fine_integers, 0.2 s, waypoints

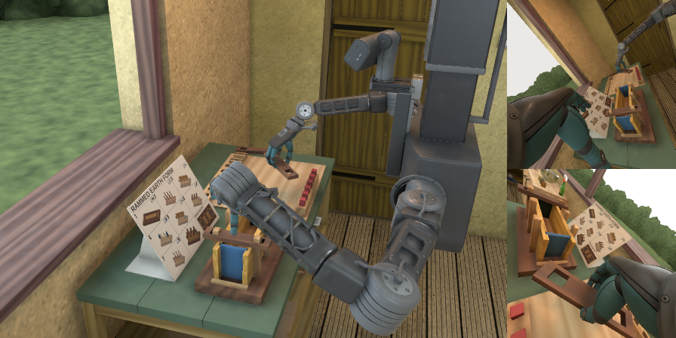R 521 -426 192, 0 0 -100, 77 64 0, 38, tips 15 20 124, 24 73 125, 7 73 125, -10 43 56. L 469 328 433, 13 -23 -97, -48 84 -26, 96, tips 15 12 123, 21 -106 124, 4 -106 125, -13 -107 122. Base. Camera 116 1333 1104, 25 -85 -46, -96 -28 0
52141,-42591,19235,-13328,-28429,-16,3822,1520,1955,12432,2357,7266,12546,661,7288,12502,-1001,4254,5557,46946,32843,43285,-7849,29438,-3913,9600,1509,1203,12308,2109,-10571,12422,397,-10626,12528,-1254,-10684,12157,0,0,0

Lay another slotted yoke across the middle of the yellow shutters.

52196,-32150,21235,-9370,-29951,-26,2410,1727,4092,12001,2245,6156,12329,636,6178,12189,-997,4215,5630,46964,32837,43327,-7946,29491,-3829,9600,1509,1203,12308,2109,-10571,12422,396,-10626,12528,-1255,-10684,12157,27,11,-12
